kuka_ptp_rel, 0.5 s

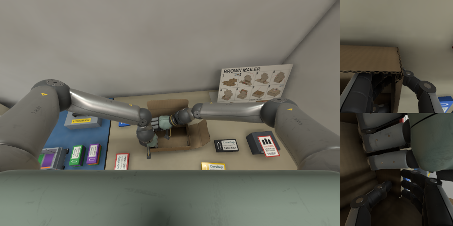R joints 56 24 -105 82 -16 10 45, 441 106 78, -4 80 -60, -3 60 80, 17, tips 0 -18 145, 23 17 147, 0 17 147, -23 16 146. L joints 67 24 -118 105 -61 -37 82, 368 117 33, 12 6 -99, -4 100 6, 6, tips 0 9 146, 23 -15 149, 0 -14 148, -23 -14 148. Torso joints 904. Base. Head 0 60. Camera 122 0 813, 50 0 -87, 0 -100 0

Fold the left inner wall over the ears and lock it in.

R: PTP_REL {A1 -1.20, A2 -0.44, A3 -0.26, A4 -2.84, A5 0.53, A6 1.95, A7 -1.14}
R: GRIP(6.8)
R: SET_index({index_x 0.0, index_y -1.1, index_z 0.1})
R: SET_middle({middle_x 0.0, middle_y -1.4, middle_z -0.6})
L: PTP_REL {A1 0.03, A2 0.00, A3 0.03, A4 -0.14, A5 0.05, A6 0.15, A7 -0.15}
L: GRIP(0.0)
